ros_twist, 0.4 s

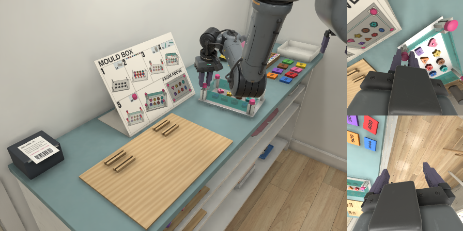R 619 -169 197, 0 0 -100, 0 -100 0, 94. L 429 398 89, 13 5 -99, 35 -94 0, 22. Base. Camera -659 387 655, 82 11 -57, 14 -99 1

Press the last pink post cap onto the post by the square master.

right_twist: {linear: {x: 0.000, y: 0.000, z: 0.000}, angular: {x: 0.00, y: 0.00, z: 0.00}}
right_gripper: {position: 0.094}
left_twist: {linear: {x: 0.001, y: 0.000, z: -0.020}, angular: {x: 0.00, y: 0.00, z: 0.00}}
left_gripper: {position: 0.000}
cmd_vel: {linear: {x: 0.000, y: 0.000}, angular: {z: 0.000}}
